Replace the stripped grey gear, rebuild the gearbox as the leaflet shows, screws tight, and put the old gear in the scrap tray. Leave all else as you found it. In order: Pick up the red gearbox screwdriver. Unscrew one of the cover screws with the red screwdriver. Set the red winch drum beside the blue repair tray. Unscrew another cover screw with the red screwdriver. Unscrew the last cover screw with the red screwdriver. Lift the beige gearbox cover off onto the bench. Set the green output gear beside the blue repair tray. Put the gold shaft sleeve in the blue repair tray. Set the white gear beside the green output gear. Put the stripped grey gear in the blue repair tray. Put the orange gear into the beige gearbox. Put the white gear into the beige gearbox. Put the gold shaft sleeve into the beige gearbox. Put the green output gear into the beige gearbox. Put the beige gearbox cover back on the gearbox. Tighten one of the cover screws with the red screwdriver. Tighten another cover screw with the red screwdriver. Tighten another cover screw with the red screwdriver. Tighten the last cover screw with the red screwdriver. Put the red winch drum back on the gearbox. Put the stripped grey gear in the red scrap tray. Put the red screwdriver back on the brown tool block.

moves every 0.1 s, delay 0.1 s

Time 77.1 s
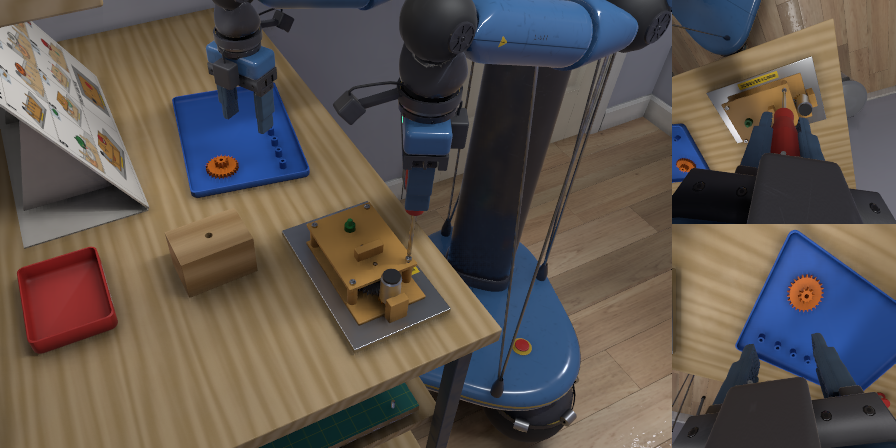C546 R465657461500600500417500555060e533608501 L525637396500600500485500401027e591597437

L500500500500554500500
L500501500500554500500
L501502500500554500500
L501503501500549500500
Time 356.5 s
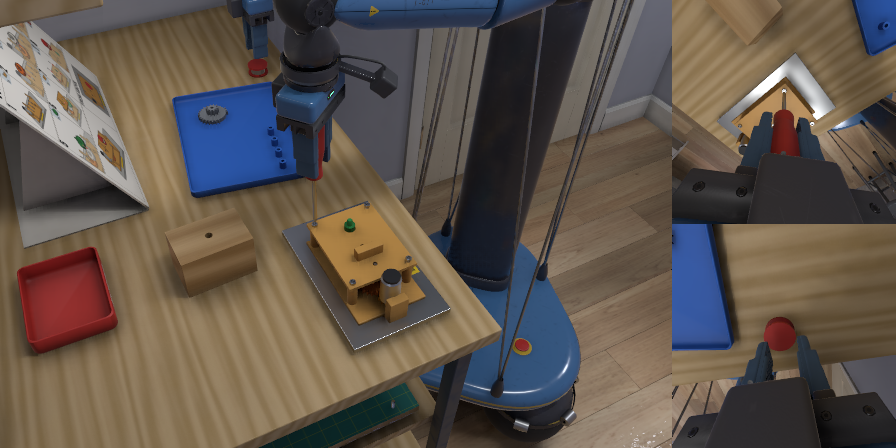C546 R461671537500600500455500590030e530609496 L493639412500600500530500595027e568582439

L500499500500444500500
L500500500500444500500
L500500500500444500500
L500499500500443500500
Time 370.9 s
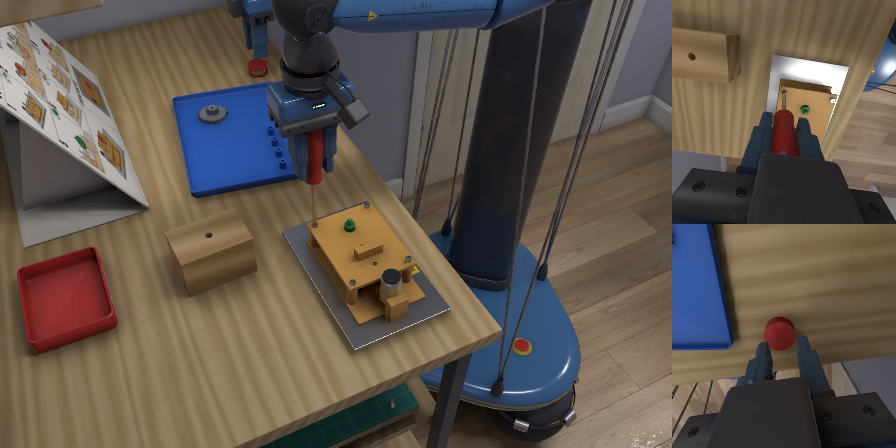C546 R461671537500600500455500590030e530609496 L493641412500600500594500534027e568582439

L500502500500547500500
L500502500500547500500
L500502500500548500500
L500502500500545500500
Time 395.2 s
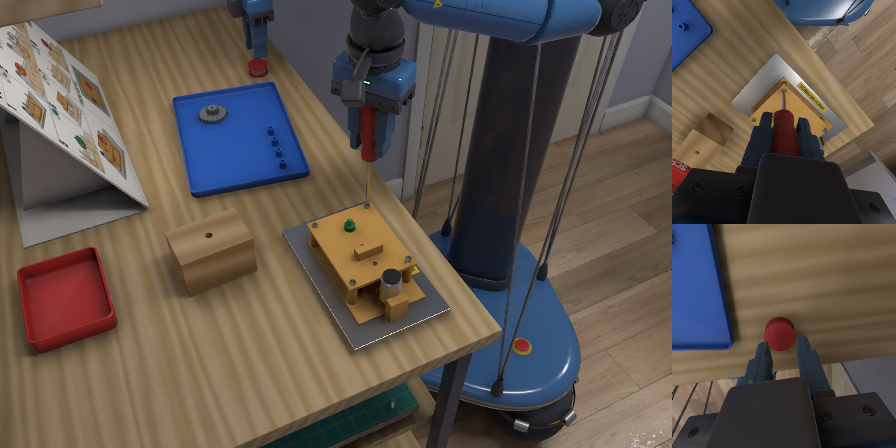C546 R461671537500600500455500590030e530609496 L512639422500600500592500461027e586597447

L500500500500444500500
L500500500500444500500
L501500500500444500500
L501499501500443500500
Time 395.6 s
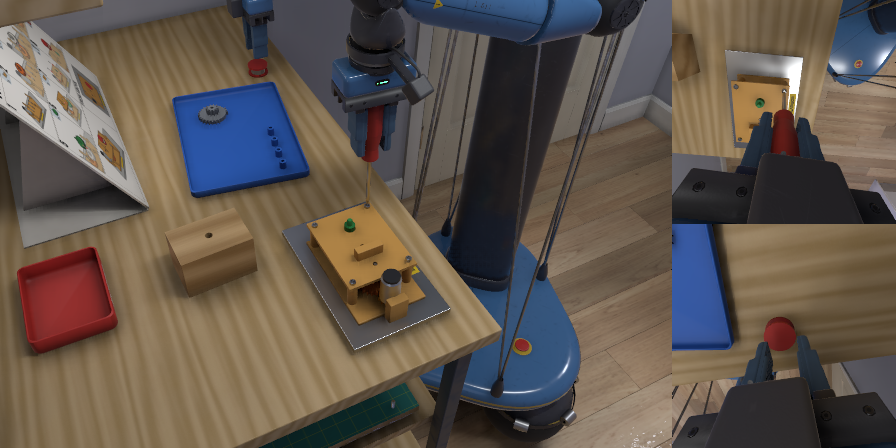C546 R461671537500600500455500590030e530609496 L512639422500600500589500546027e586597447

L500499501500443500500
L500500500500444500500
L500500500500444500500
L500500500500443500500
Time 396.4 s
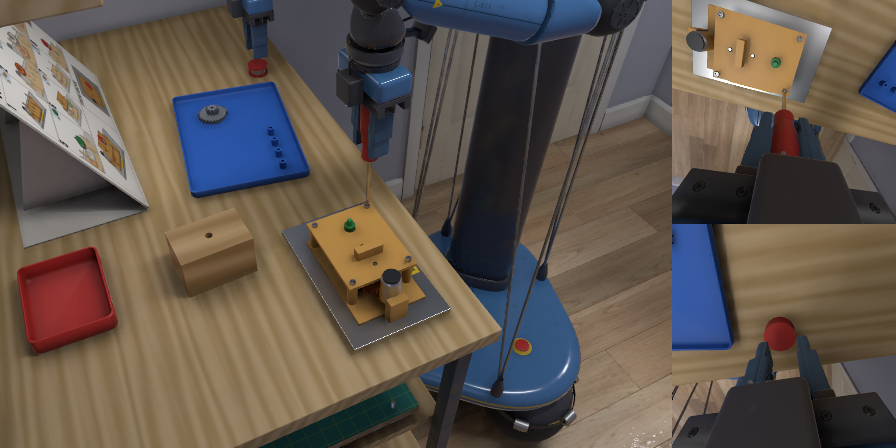C546 R461671537500600500455500590030e530609496 L512639422500600500439500579027e586597447

L500500500500444501500
L500500500500444501500
L500500500500443500500
L500502500500443500500
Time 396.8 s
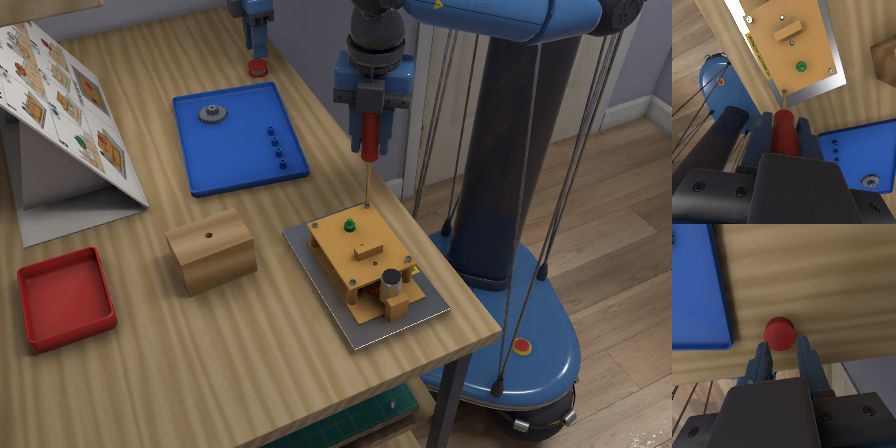C546 R461671537500600500455500590030e530609496 L512639422500600500400500504027e586597447

L500503500500448500500
L500503500500472500500
L500503500500498500500
L500503500500511500500
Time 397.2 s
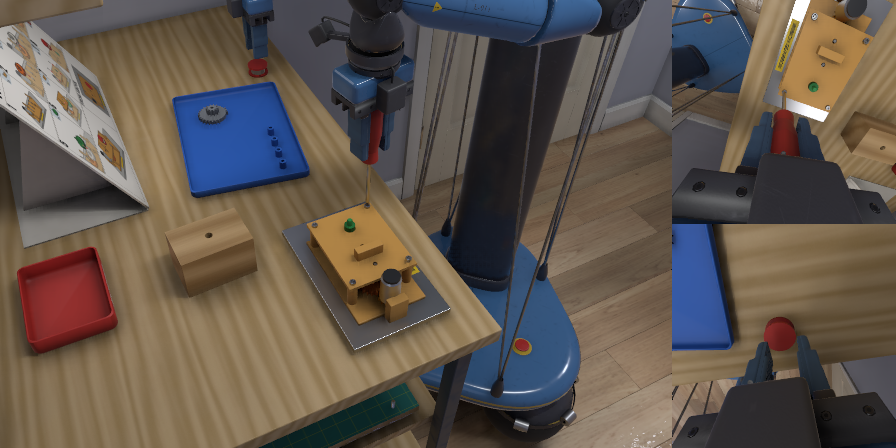C546 R461671537500600500455500590030e530609496 L512640422500600500420500440027e586597447

L500503500500519500500
L501502500500534500500
L501502500500548500500
L501502500500554500500
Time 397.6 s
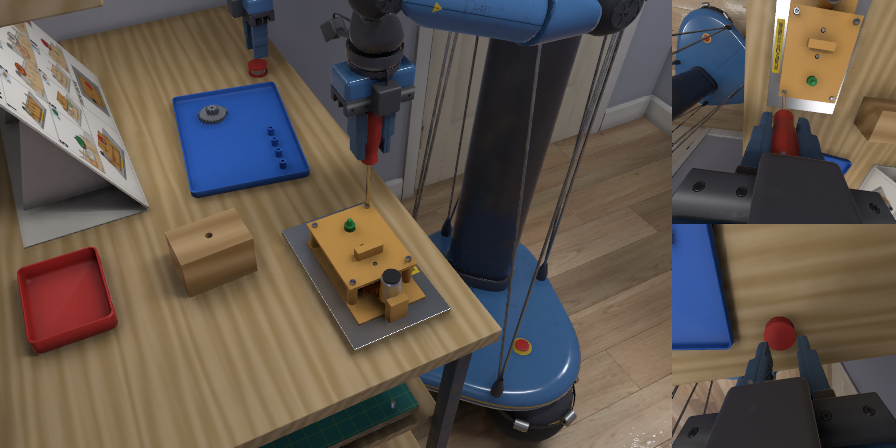C546 R461671537500600500455500590030e530609496 L512640422500600500405500467027e586597447

L500502500500555500500
L500502500500556500500
L500502500500556500500
L500502500500556500500
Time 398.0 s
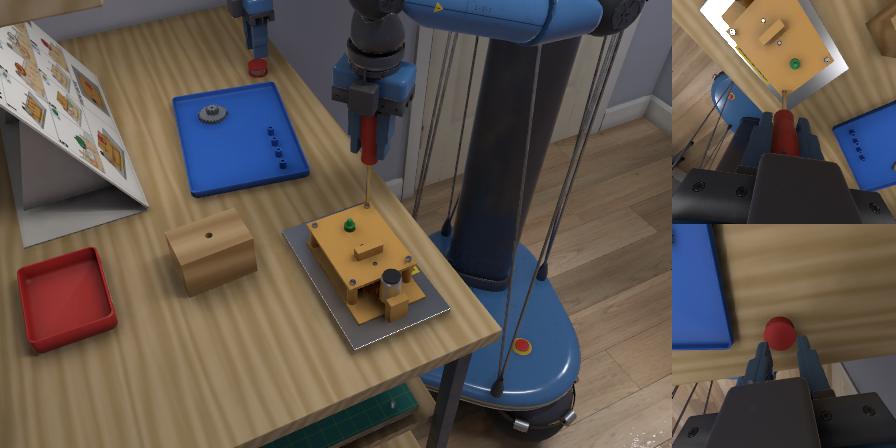C546 R461671537500600500455500590030e530609496 L512640422500600500412500548027e586597447

L500502500500556500500
L500502500500555500500
L500502500500555500500
L500502500500556500500
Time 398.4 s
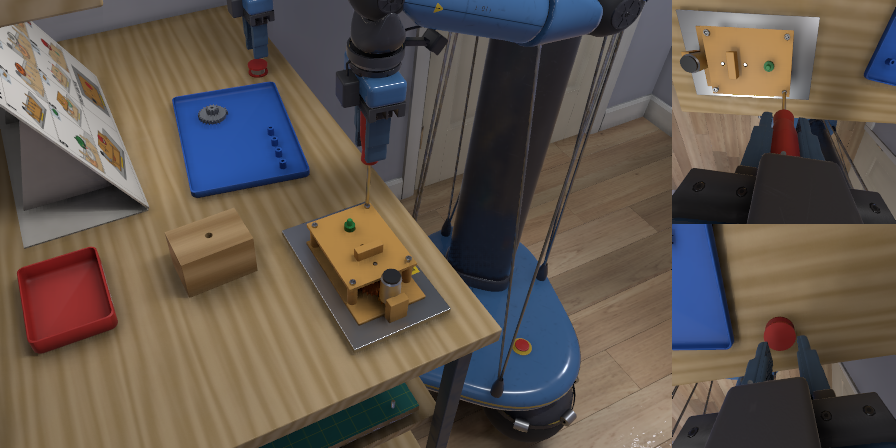C546 R461671537500600500455500590030e530609496 L512640422500600500478500598027e586597447

L500502500500556500500
L500502500500556500500
L500502500500556500500
L500502500500556500500
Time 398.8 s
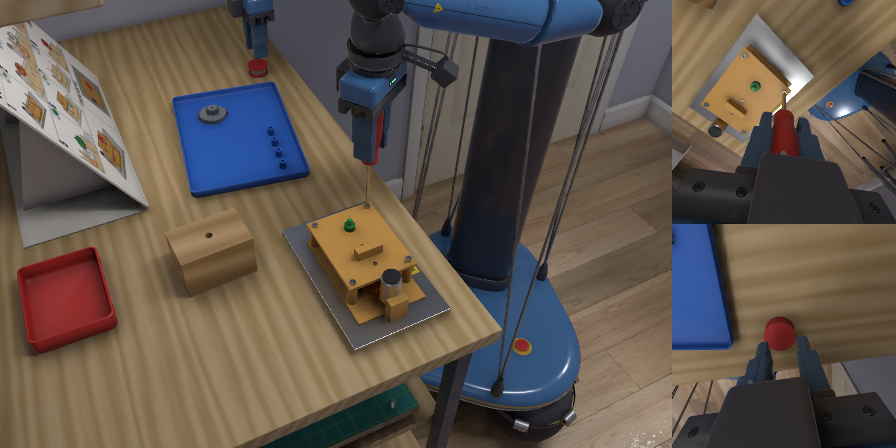C546 R461671537500600500455500590030e530609496 L512640422500600500559500581027e586597447

L500502500500556500500
L500502500500555500500
L500502500500555500500
L500502500500556500500
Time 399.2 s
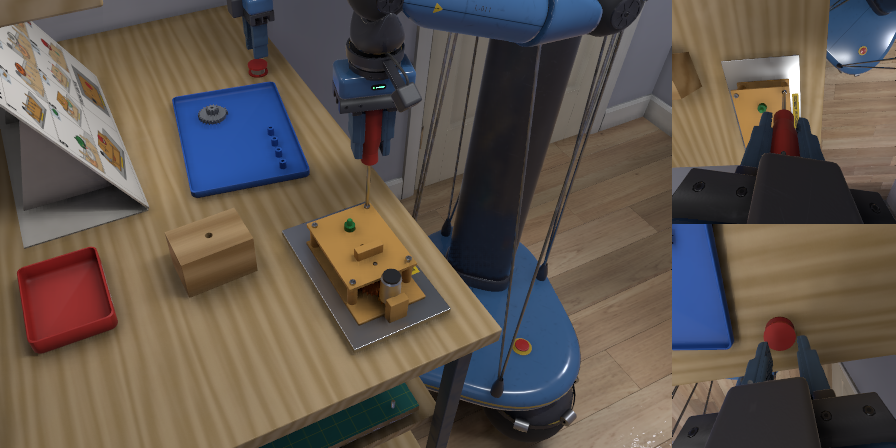C546 R461671537500600500455500590030e530609496 L512640422500600500600500510027e586597447

L500502500500556500500
L500502500500556500500
L500502500500552500500
L500502500500532500500
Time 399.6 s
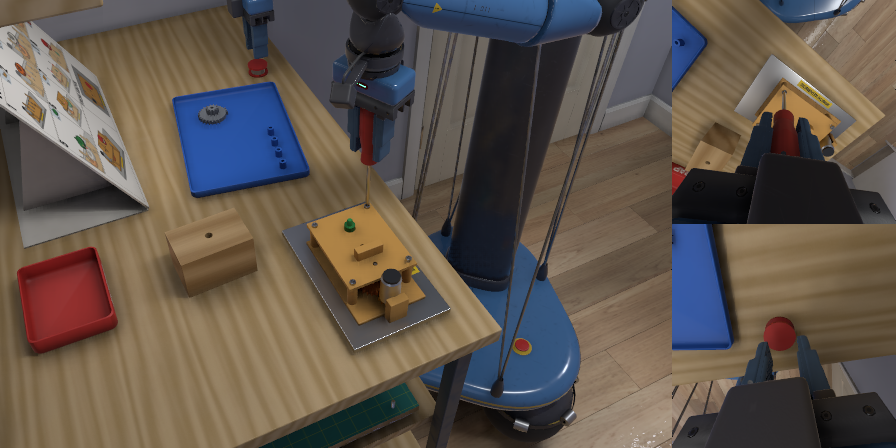C546 R461671537500600500455500590030e530609496 L512640422500600500573500432027e586597447

L500502500500511500500
hold
hold
L501498500500498500500
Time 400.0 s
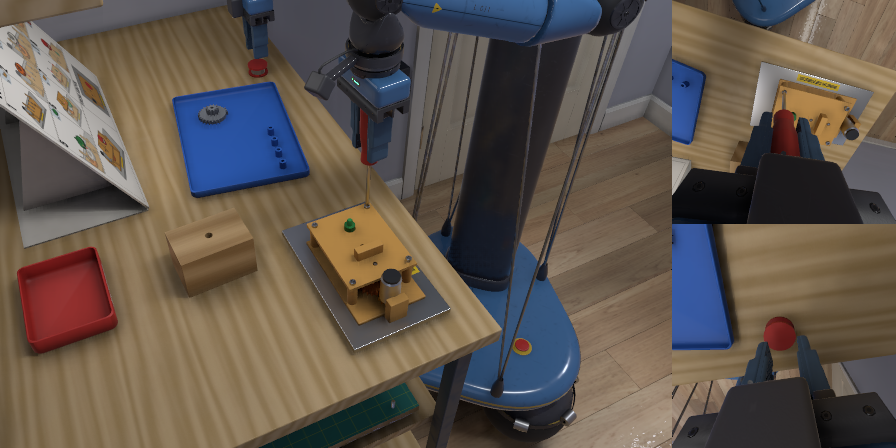C546 R461671537500600500455500590030e530609496 L512640422500600500551500414027e586597447

L501495500500491500500
L500495500500472500500
L500497500500453500500
L500499500500445500500
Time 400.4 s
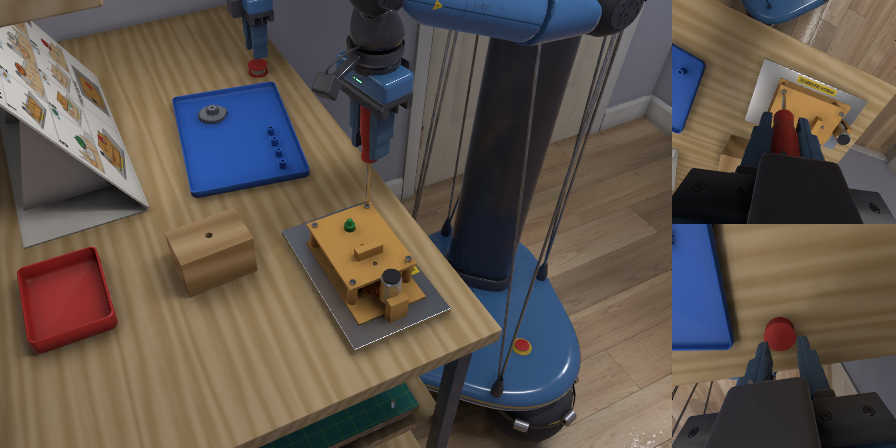C546 R461671537500600500455500590030e530609496 L512639422500600500568500427027e586597447

L500499500500444500500
L501499500500444500500
L501500500500443500500
L500500500500443500500
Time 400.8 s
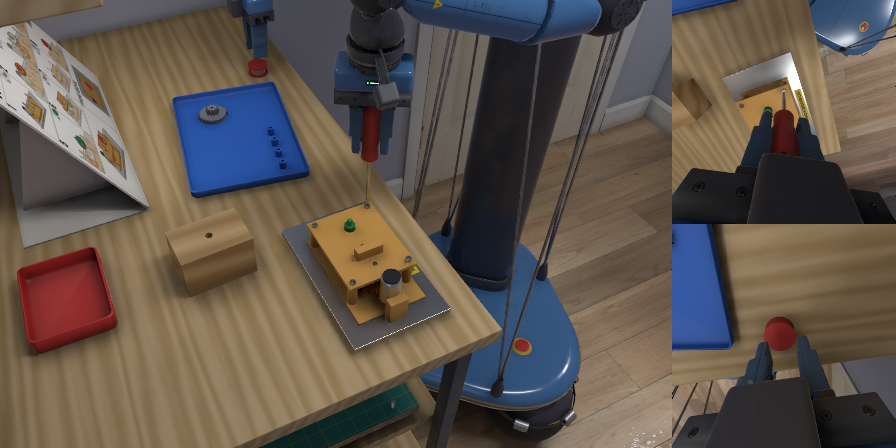C546 R461671537500600500455500590030e530609496 L512639422500600500600500504027e586597447

L500499500500444500500
L500499500500444500500
L501500501500443500500
L501500501500443500500
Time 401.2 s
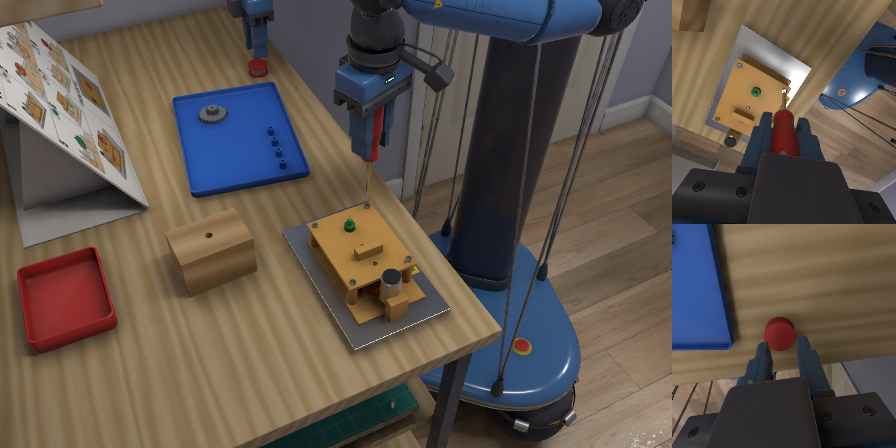C546 R461671537500600500455500590030e530609496 L512639422500600500561500579027e586597447

L500500500500444500500
L500499500500444500500
L500499500500443500500
L500500501500443500500
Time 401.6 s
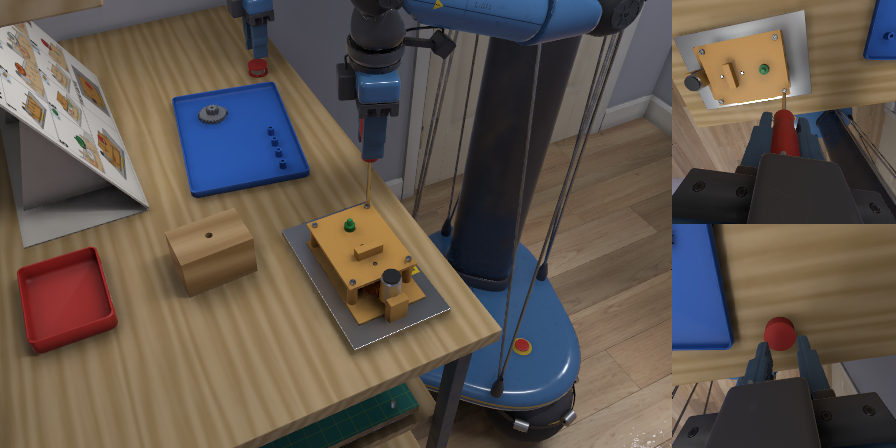C546 R461671537500600500455500590030e530609496 L512639422500600500479500598027e586597447

L500500501500444500500
L500500500500444500500
L500500500500443500500
L500500500500443501500
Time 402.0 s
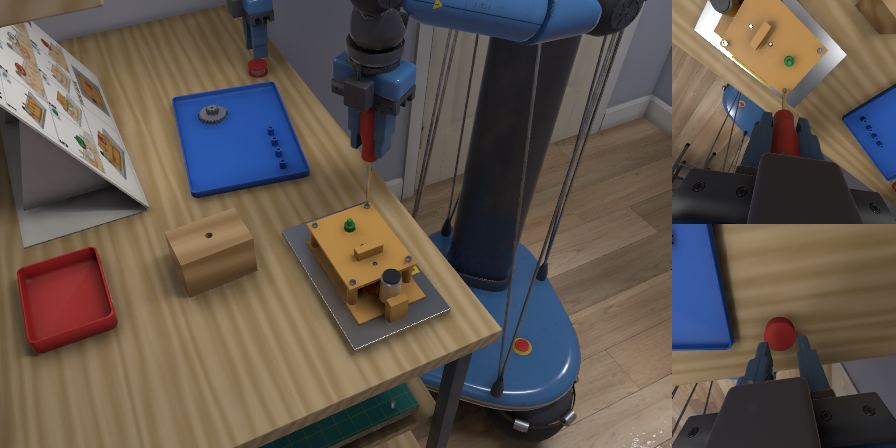C546 R461671537500600500455500590030e530609496 L512639422500600500411500546027e586597447

L500500500500443501500
L500502500500444500500
L500503500500448500500
L500503500500472500500
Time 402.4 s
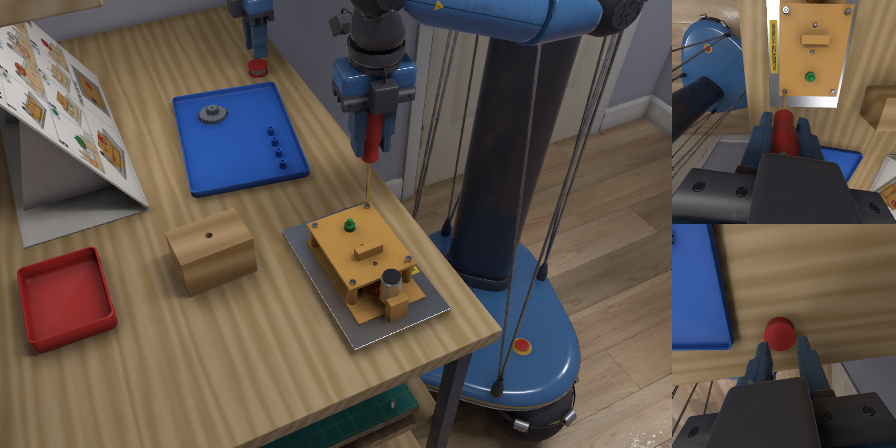C546 R461671537500600500455500590030e530609496 L512640422500600500408500461027e586597447

L500503500500497500500
L500503500500511500500
L500503500500519500500
L500502500500534500500
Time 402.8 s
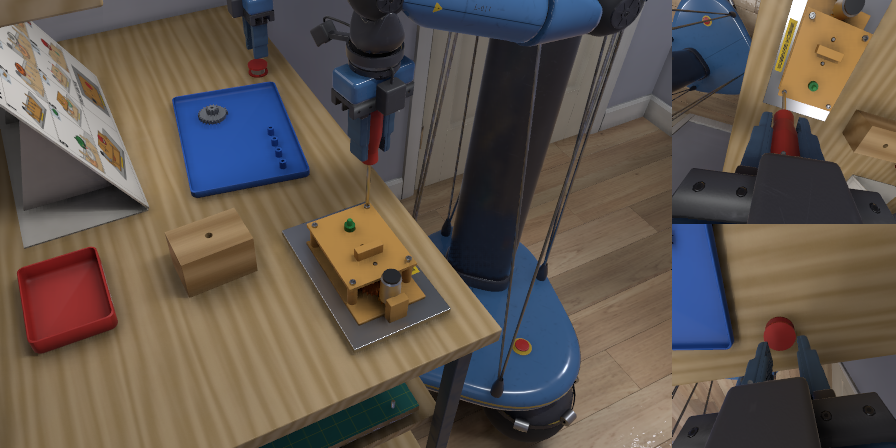C546 R461671537500600500455500590030e530609496 L512640422500600500416500445027e586597447

L500502500500549500500
L501502500500555500500
L501502500500556500500
L500502500500556500500
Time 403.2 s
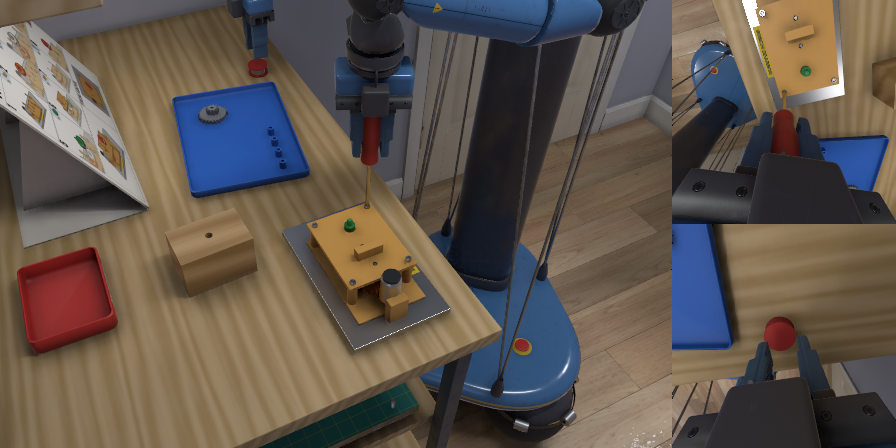C546 R461671537500600500455500590030e530609496 L512640422500600500400500508027e586597447

L500502500500556500500
L500502500500555500500
L500502500500555500500
L500502500500556500500
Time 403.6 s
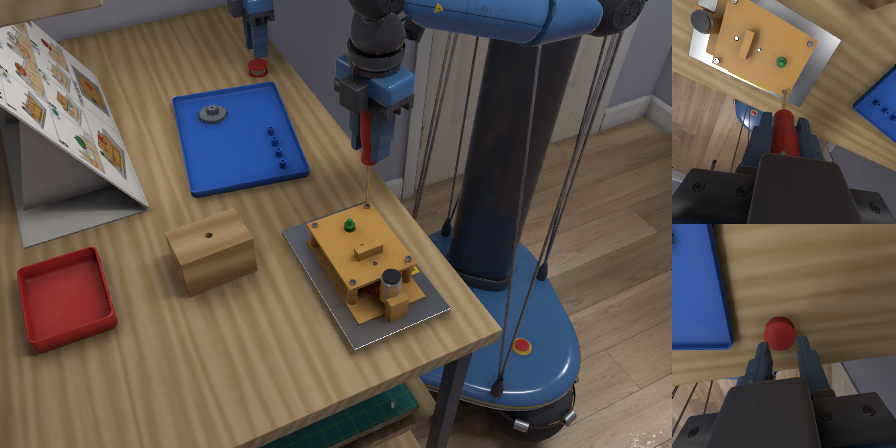C546 R461671537500600500455500590030e530609496 L512640422500600500440500580027e586597447

L500502500500556500500
L500502500500556500500
L500502500500556500500
L500502500500556500500
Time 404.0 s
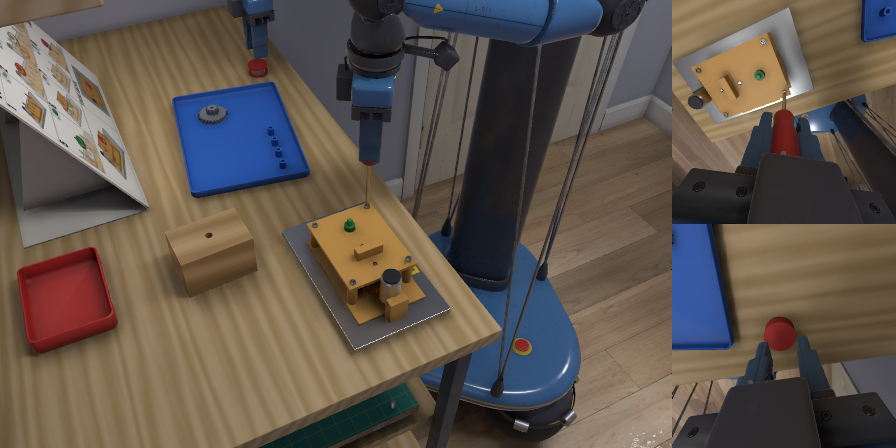C546 R461671537500600500455500590030e530609496 L512640422500600500520500598027e586597447

L500502500500556500500
L500502500500555500500
L500502500500556500500
L500502500500556500500
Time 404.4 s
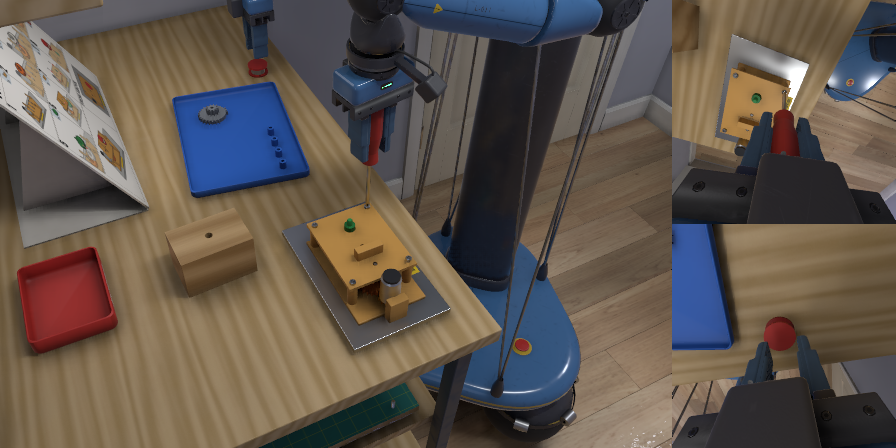C546 R461671537500600500455500590030e530609496 L512640422500600500587500550027e586597447

L500502500500556500500
L500502500500556500500
L500502500500556500500
L500502500500555500500
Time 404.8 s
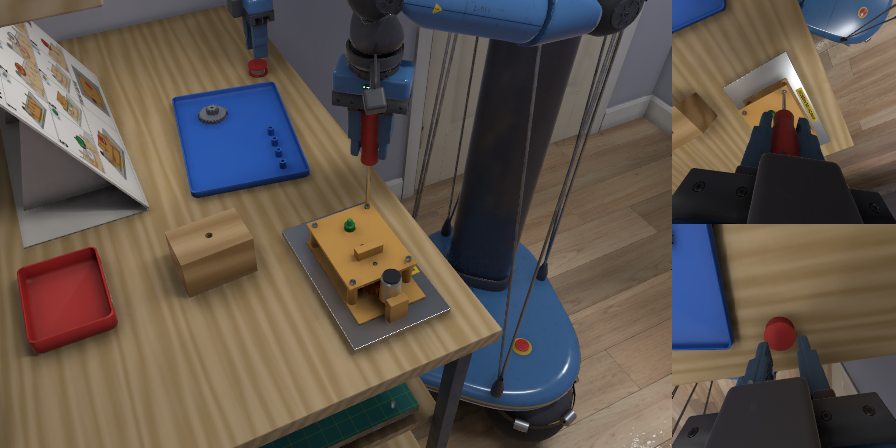C546 R461671537500600500455500590030e530609496 L512640422500600500595500468027e586597447

L500502500500552500500
L500502500500533500500
hold
hold
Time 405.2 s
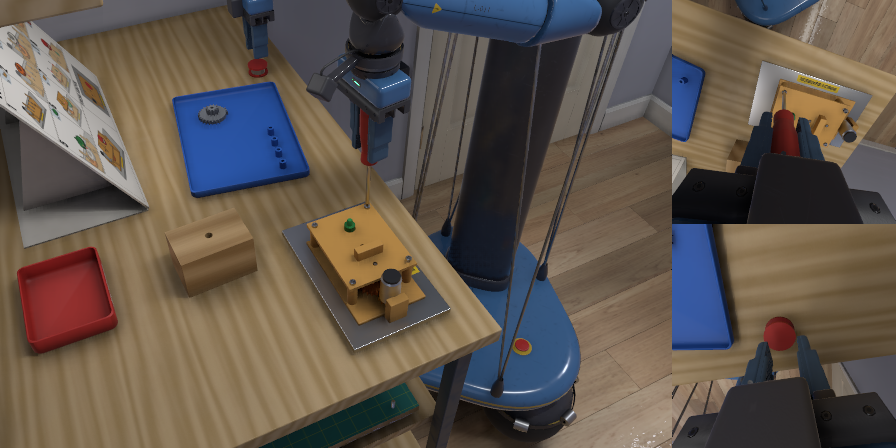C546 R461671537500600500455500590030e530609496 L512640422500600500552500415027e586597447

hold
L500498500500498500500
L500495500500492500500
L501495500500472500500
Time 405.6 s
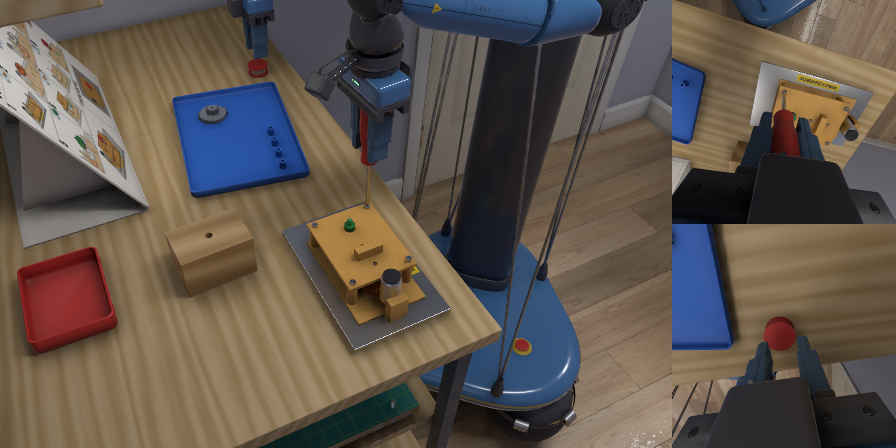C546 R461671537500600500455500590030e530609496 L512640422500600500553500415027e586597447

L501497500500453500500
L501499500500445500500
L500499500500444500500
L500500500500444500500
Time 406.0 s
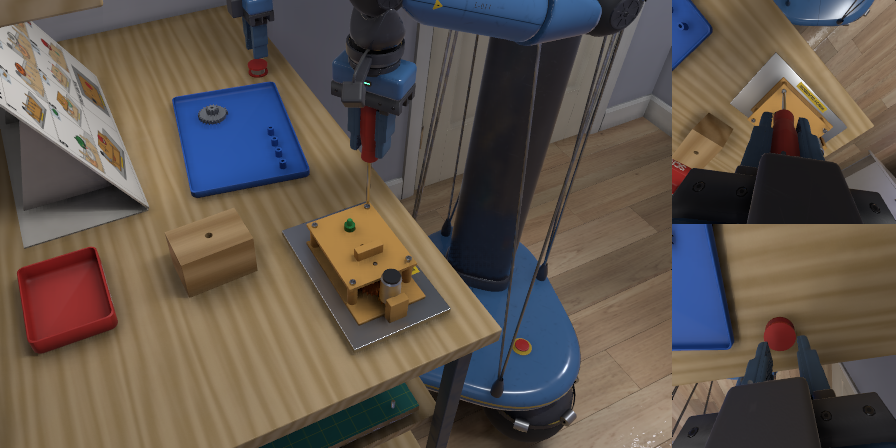C546 R461671537500600500455500590030e530609496 L512639422500600500592500462027e586597447

L500500500500444500500
L500500500500444500500
L501499500500443500500
L501499500500443500500
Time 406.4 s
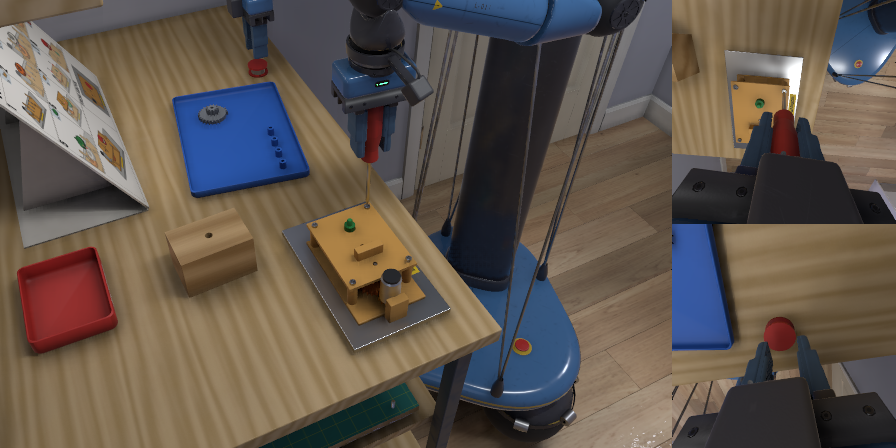C546 R461671537500600500455500590030e530609496 L512639422500600500589500546027e586597447

L500499501500443500500
L500500501500444500500
L500500500500444500500
L500500500500443500500
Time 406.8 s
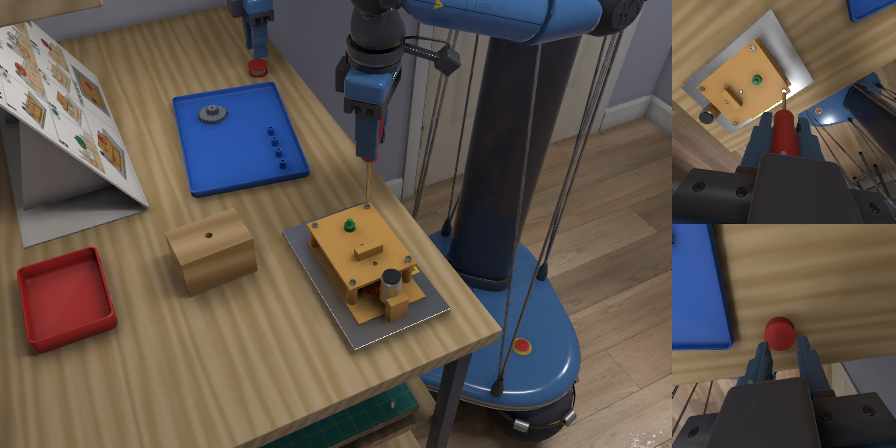C546 R461671537500600500455500590030e530609496 L512639422500600500522500598027e586597447

L500499500500443500500
L500499501500444500500
L500499501500444500500
L500500500500444500500
